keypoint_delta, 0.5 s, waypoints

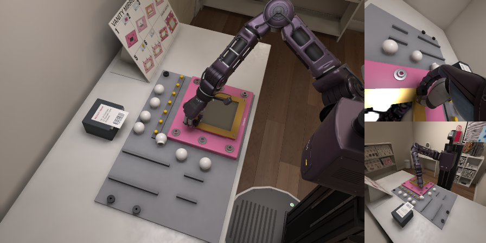R 84 878 613, 9 99 6, -82 10 -56, 19, tips 11 22 105, 20 54 106, 5 54 105, -8 36 47, -18 35 43. Base. Camera 943, 3 82 57, 100 -4 0

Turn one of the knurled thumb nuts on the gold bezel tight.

R497500507499501464515499507t504513496i498492498m500496498r500500500l500500500 B500500500
